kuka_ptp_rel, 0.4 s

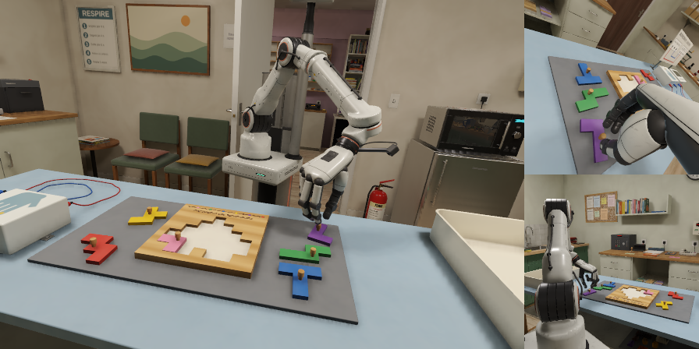R joints -60 33 91 -63 76 91, 470 462 69, 0 0 -100, 86 -52 0, 20, tips 21 45 177, 34 87 178, 9 87 178, -14 57 94, -31 55 84. Torso joints 459. Base. Camera 1149 616 404, -84 -43 -32, -48 88 7

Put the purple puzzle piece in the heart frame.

PTP_REL {A1 0.01, A2 0.27, A3 0.10, A4 0.00, A5 -0.34, A6 0.38}
